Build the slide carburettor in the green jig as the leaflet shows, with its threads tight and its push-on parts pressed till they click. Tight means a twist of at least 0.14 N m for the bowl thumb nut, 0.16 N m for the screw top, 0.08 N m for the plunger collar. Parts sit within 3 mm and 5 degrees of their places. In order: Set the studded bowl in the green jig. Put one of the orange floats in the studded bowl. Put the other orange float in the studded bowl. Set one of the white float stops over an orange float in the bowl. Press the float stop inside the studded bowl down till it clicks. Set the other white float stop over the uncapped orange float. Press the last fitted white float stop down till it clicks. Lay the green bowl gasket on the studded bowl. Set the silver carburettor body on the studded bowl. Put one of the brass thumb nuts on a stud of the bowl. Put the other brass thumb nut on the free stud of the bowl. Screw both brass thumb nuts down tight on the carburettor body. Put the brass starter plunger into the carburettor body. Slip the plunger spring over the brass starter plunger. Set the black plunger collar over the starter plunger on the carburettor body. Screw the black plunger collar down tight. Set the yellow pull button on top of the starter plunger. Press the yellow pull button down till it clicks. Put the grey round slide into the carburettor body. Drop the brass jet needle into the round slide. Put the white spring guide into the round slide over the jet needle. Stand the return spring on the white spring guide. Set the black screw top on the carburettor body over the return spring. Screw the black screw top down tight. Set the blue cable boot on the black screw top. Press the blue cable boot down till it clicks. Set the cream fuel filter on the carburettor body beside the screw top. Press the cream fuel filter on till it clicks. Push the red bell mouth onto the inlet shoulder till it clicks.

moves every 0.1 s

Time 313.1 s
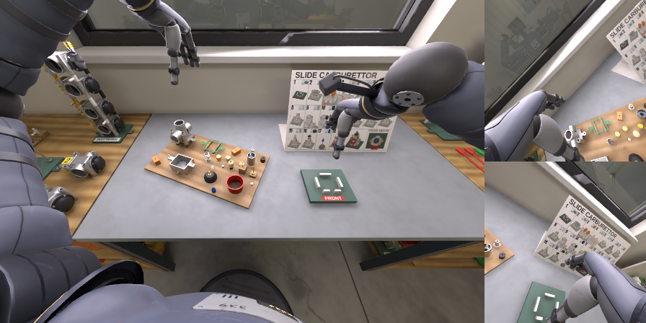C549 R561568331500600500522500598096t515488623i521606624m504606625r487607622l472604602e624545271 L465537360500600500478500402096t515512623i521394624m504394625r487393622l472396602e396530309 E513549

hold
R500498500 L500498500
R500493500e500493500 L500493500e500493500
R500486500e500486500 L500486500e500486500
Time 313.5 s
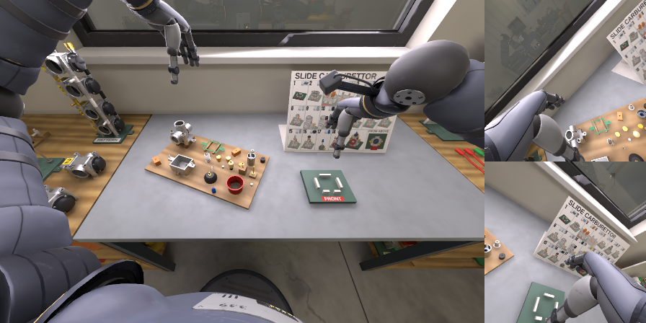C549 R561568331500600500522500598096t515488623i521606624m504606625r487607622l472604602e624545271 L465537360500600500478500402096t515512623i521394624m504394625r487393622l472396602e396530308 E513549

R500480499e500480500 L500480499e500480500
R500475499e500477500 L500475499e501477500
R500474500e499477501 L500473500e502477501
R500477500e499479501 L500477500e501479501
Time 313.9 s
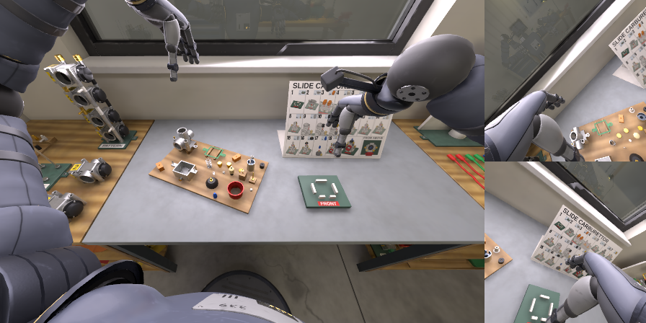C549 R561566331500600500522500598096t515488623i521606624m504606625r487607622l472604602e624545271 L465535360500600500478500402096t515512623i521394624m504394625r487393622l472396602e397530309 E513549

R500480500e500479500 L500480500e500479500
R500480500e500479500 L500480500e499479499
R500479500e500479500 L500479500e500479500
R500479500e500479500 L500479499e500479500
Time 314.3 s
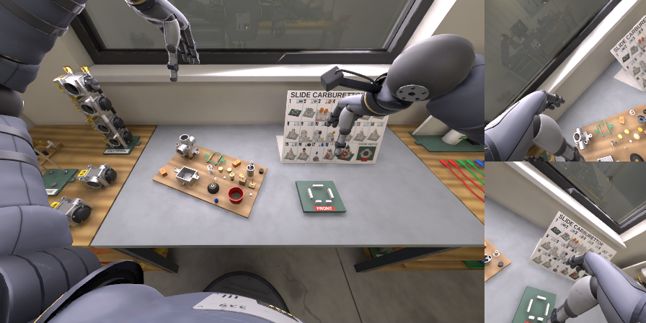C549 R561567331500600500522500598096t515488623i521606624m504606625r487607622l472604602e624544271 L465535360500600500478500402096t515512623i521394624m504394625r487393622l472396602e397529309 E513549

R500480500e500480500 L500480500e500480500
R500481500e500481500 L500481500e500481500
R500480499e500481500 L500480500e500481500
R500481499e500481500 L500481500e500481500
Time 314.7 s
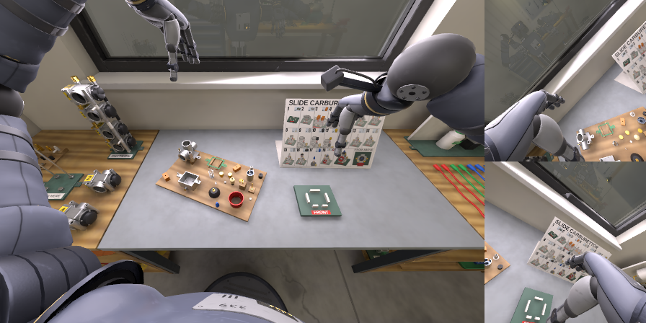C549 R561566331500600500522500598096t515488623i521606624m504606625r487607622l472604602e624545271 L465535360500600500478500402096t515512623i521394624m504394625r487393622l472396602e397530309 E513549

R500482500e500481500 L500482500e499481500
R500483500e501481499 L500483499e498481500
R500486500e501482499 L500486500e498483499
R500492500 L500492500e498490499
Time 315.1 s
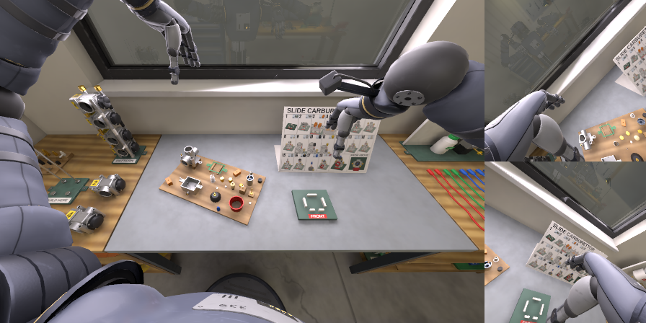C549 R561568331500600500522500598096t515488623i521606624m504606625r487607622l472604602e624546271 L465537360500600500478500402096t515512623i521394624m504394625r487393622l472396602e396530309 E513549

hold
hold
hold
B500500496
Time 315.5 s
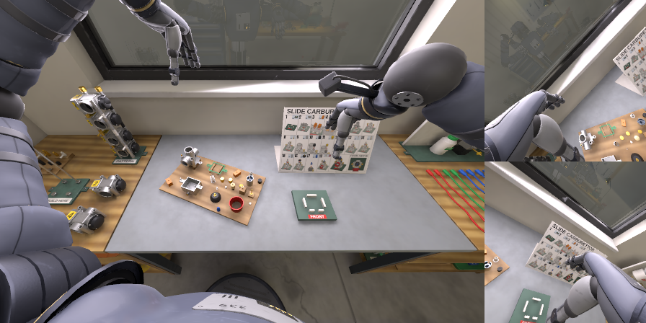C549 R561569331500600500522500598096t515488623i521606624m504606625r487607622l472604602e624545271 L465537360500600500478500402096t515512623i521394624m504394625r487393622l472396602e396530308 E513549

B500500485
B500500470
R502500499 L502499500 B500500455
L504499500 B500500443
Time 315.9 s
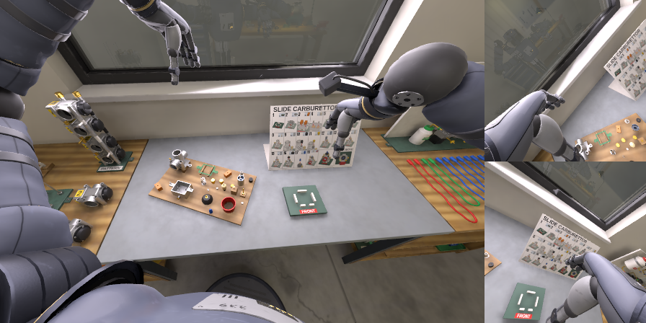C549 R561568331500600500522500598096t515488623i521606624m504606625r487607622l472604602e623545273 L465537360500600500478500402096t515512623i521394624m504394625r487393622l472396602e394530306 E513549

R503500499 B500500434
B500500428
B500500426
B500500427
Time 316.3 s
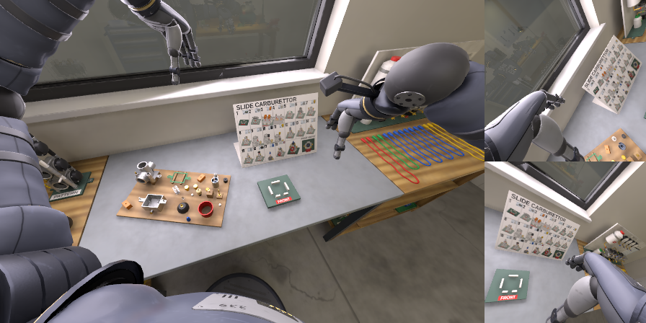C549 R561568331500600500522500598096t515488623i521606624m504606625r487607622l472604602e624545270 L466537360500600500478500402096t515512623i521394624m504394625r487393622l472396602e396530309 E513549

B500500432
B500500439
B500500449
B500500461
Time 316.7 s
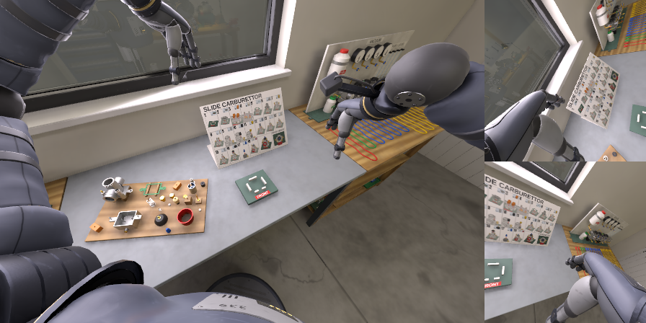C549 R561569331500600500522500598096t515488623i521606624m504606625r487607622l472604602e623545272 L465537360500600500478500402096t515512623i521394624m504394625r487393622l472396602e395530307 E513549

B500500476
R498500500 L498500500 B502500491
R497500501 L497500500 B510500499
B522500502
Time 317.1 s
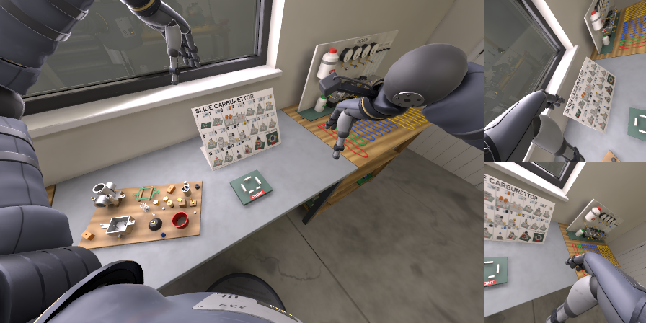C549 R561568332500600500522500598096t515488623i521606624m504606625r487607622l472604602e624545271 L465536361500600500478500402096t515512623i521394624m504394625r487393622l472396602e396530309 E513549

B529500501
L502503506 B524500501
hold
hold
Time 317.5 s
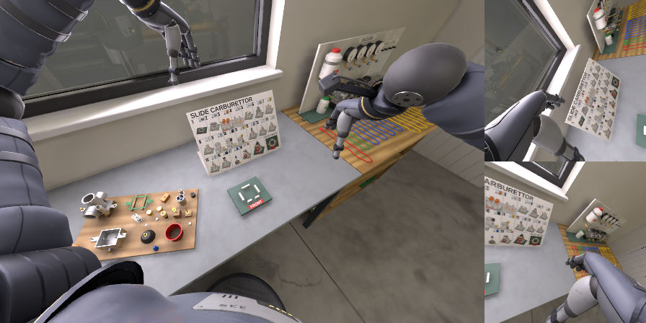C550 R561570331500600499522501598096t515488623i521606624m504606625r487607622l472604602e623545267 L465538360500600499478499402096t515512623i521394624m504394625r487393622l472396602e395530305 E513549

hold
hold
hold
hold
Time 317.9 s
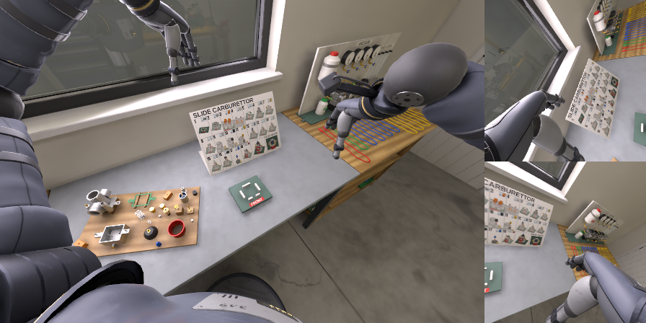C549 R561568331500600500522500598096t515488623i521606624m504606625r487607622l472604602e624545272 L465537360500600500478500402096t515512623i521394624m504394625r487393622l472396602e396530310 E513549

R502503506
hold
hold
hold
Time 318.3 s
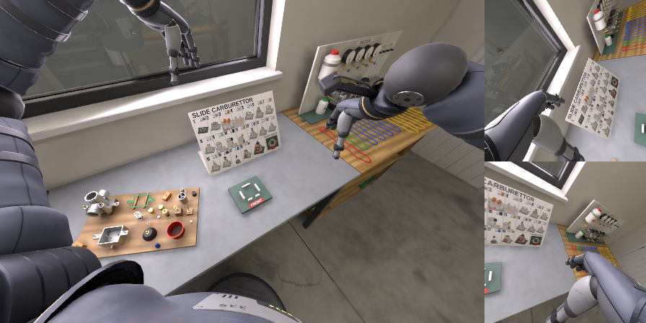C549 R561568331500600500522500598096t515488623i521606624m504606625r487607622l472604602e624545271 L465537360500600500478500402096t515512623i521394624m504394625r487393622l472396602e396530309 E513549

E501500
E514499
E539498
E565497
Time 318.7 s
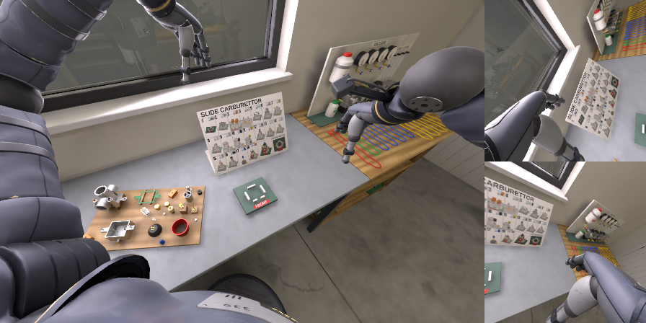C549 R569569326500600500530500595096t515488623i521606624m504606625r487607622l472604602e627545260 L476537363500600500470500405096t515512623i521394624m504394625r487393622l472396602e403530317 E518549

E575497
E563498
hold
hold
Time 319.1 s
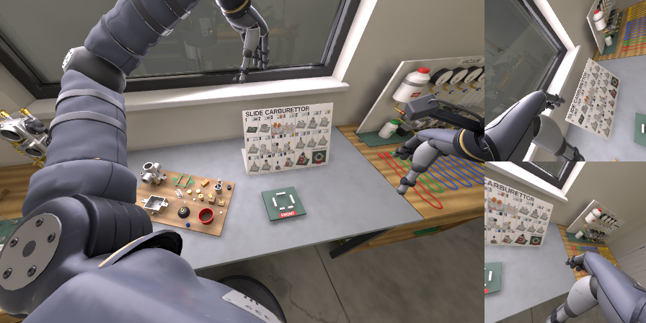C548 R591569306500600500553500585096t515488623i521606624m504606625r487607622l472604602e630545228 L510537365500600500447500415096t515512623i521394624m504394625r487393622l472396602e428530338 E532548

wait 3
L500500500
hold
hold
Ri501500500r500492501l500499501
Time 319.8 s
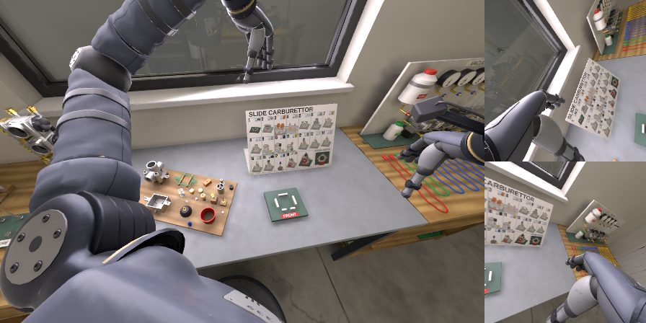C548 R592569305500600500553500585096t515488623i521606624m504606625r487607622l472604602e630545226 L511537365500600500446500416096t515512623i521394624m504394625r487393622l472396602e429530339 E532548

Ri502500500m501500500r500462496l502480507
Rm502500500r502437471l505448498
Ri502500500m502500500r502446450l507437471
Rr502473451l505458452
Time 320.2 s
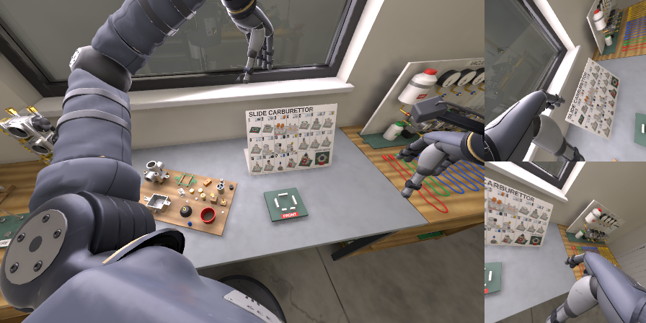C548 R592569305500600500553500584096t515488623i523605624m506606625r489545595l477553600e630545226 L511537365500600500446500416096t515512623i521394624m504394625r487393622l472396602e429530339 E532548

Rr501495472
Rl500500482
hold
Rr500500499l501500498
Li501500500r500508501l500501501
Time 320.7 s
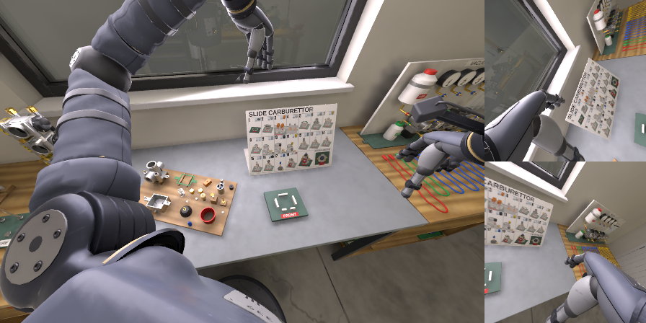C548 R592569305500600500553500585096t515488623i524605624m506606625r490540567l479538561e630545226 L511537365500600500446500416096t515512623i521394624m504394625r487393622l472396602e429530339 E532548

Li502500500m501500500r500538496l502520507
Li502500500m502500500r502563471l505552498
Lr502554450l507563471
Lr502527451l505542452
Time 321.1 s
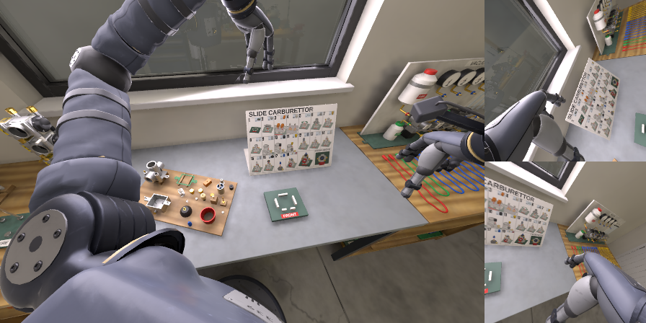C548 R592569305500600500553500585096t515488623i524605624m506606625r490540567l479539560e630545226 L511537365500600500446500416096t515512623i523395624m505394625r488446607l475434607e429530339 E532548

Lr501505472
Ll500500482
hold
R499504502502499500500t500508501i500489501m500492500 L500495500t500492501i501511501m500508500r500500499l501500498
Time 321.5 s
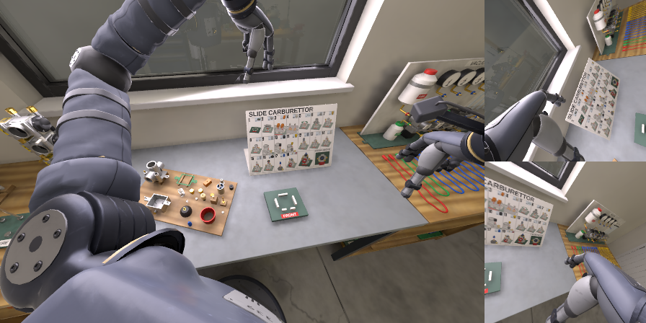C548 R592569305500600500553500585096t515488623i524605624m506606625r490540567l479539560e630545226 L511537365500600500446500416096t515512623i523394624m506394625r490460567l478462561e429530339 E532548

R497512504504497500500t500512501i500485501m500488500 L500487499t500488501i501515501m500512500
R496521507508495499500t500512501i500487500m500488500 L497483498500502500500t500488501m500512500
R495528510511493499500t500512500i500489500m500488500 L491487496500504500500t500495500i500504500m500505500
R494533512513492499500t500513500i500488500m500488500 L486497495500509500500t500495500i500501500m500505500
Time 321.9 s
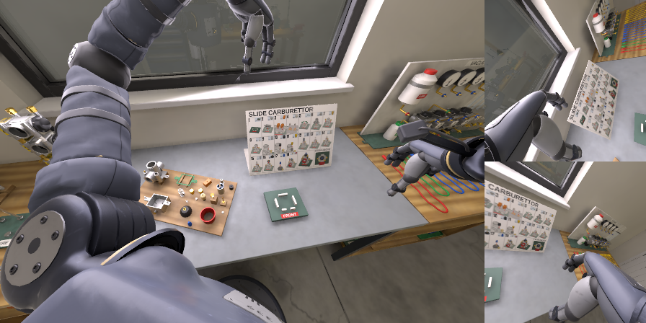C548 R590577308501599510548491587074t515501624i524589625m506592625r490540567l479539560e631552223 L510532364500600500444500417077t515500624i524409625m506406625r490460566l479461560e429528339 E532548

R492537514514491499500t500513500i500487500m500488500 L483508494500515500500t500489501i499506501m500505500r500500499l500499499
R491539516515491499500t500512500i500488500m500488500 L481517493500518500500t500497500i500501500m500503500
R491540516516490499500t500511500i500488500m500488500 L479523492500519500500
R493541516516490499500t500510500i500489500m500488500e497530484 L478525491500519500500
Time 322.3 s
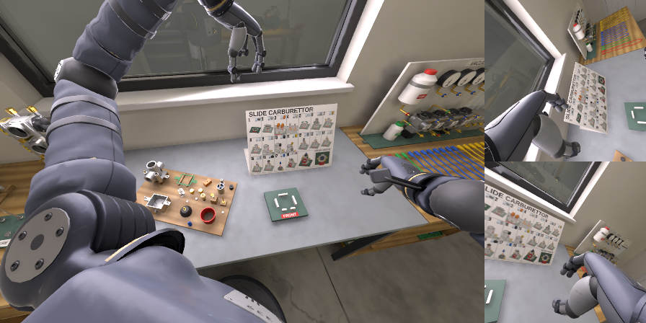C548 R587591315500596528537474589047t515515624i524575625m506579625r490540567l479539560e632565217 L503537361500600500428500430068t515494625i524412626m506410625r490460566l479461559e418535336 E532548

R493541515516490499500t500509500i500495500m500489500e495530485 L477525491499519500500t500502500
R493541515516490499500t500508500i500496500m500495500e492534487 L477525491499519500500
R493541516517490499500t500503500m500496500e490537487 L476526491500519500500
R493541516517491499500t500499500i500499500m500499500e486540490 L476526491500519500500
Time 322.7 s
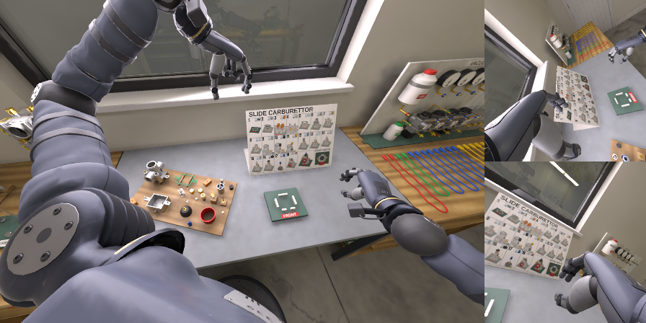C548 R583610323495585552521450584026t515526624i524566626m506567625r490540567l479539560e629579212 L492549357500600500410500456072t515497625i524410625m506410625r490460566l479461559e405543329 E532548

R493541516516491499500t501508498i499495499m500494498r500500498l500501499 L477525492500519500500
R494538515515491499500t500502500i499500500m500499500r500500499 L477526492500520500500
R495533511513492499500t500508498i499497499m500497499 L477526491500520500500
R497531507509494499500t499498501i501502500m500502501r500500501 L477526491499519500500
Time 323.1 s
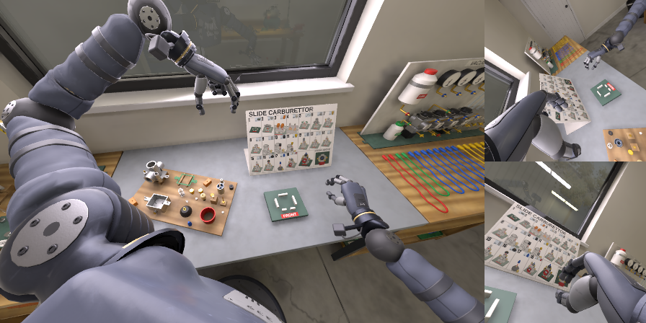C548 R580625330488573567510433574020t515530624i523564625m506564625r490540565l479539559e620597208 L482560353500600500401500484072t515497625i524410625m506410625r490460566l479461559e395547320 E532548

R498532504505497499500i501502500 L477525491499519500500
R499529503 L477525491500519500500
R500522502e485517498 L477526492500519500500
R500512501e492508499 L477526492500519500500
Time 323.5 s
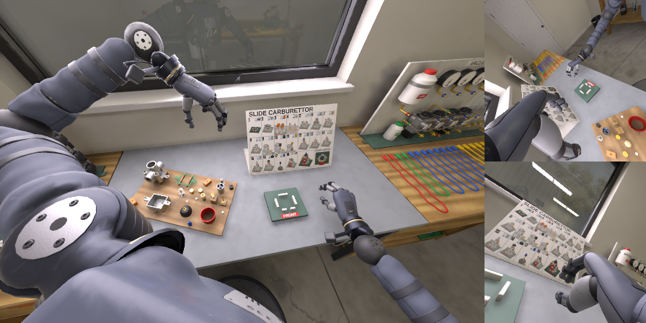C548 R580636331486570570508430571023t515528624i524566625m506565625r490540566l479540559e611608206 L474569350500600500400500508072t515497625i524410625m506410625r490460566l479461559e389549312 E532548

R500505500 L477526491500519500500
L477525491500520501500
L477525491500520501500
L477526491500519500500
